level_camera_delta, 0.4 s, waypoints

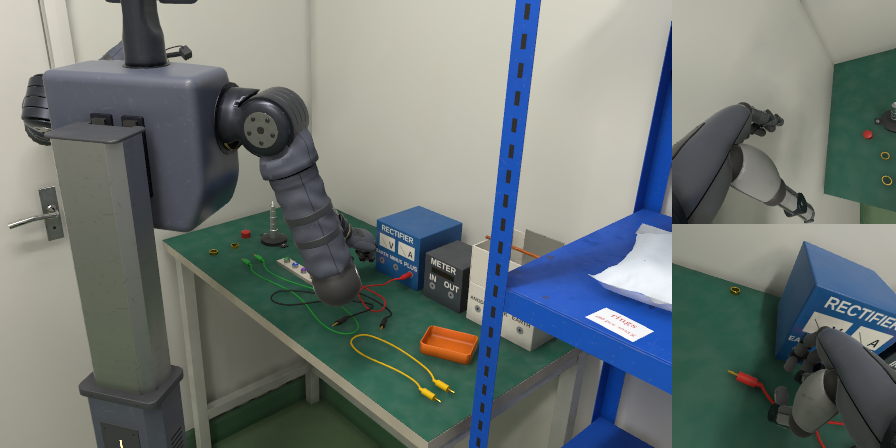R 56 739 1483, -2 95 31, 91 -11 39, 10, tips 17 29 106, 17 65 108, 7 44 74, -10 40 66, -22 39 59. L -424 382 1673, 0 100 0, -29 0 -96, 96, tips 15 12 123, 21 -106 124, 4 -106 125, -13 -107 122, -28 -104 102. Base. Camera 785, 0 39 92, 100 0 0

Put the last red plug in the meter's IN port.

R488529534501499501501t500500500i500500500m500500499r500500500l500500499 L499500500 B500500500
